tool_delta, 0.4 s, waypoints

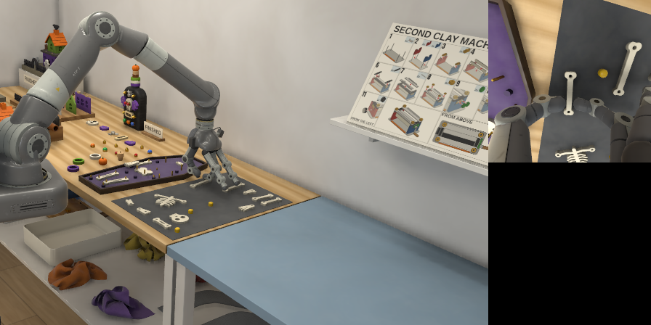R -87 760 1954, 0 100 0, 79 0 -61, 13, tips 0 -19 158, 30 125 157, 0 17 160, -30 125 157. Base. Camera 786, 3 34 94, 100 -7 0

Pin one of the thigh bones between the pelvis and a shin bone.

R500501517500500500499t500500500i500500500m500500500r500500500 B500500500
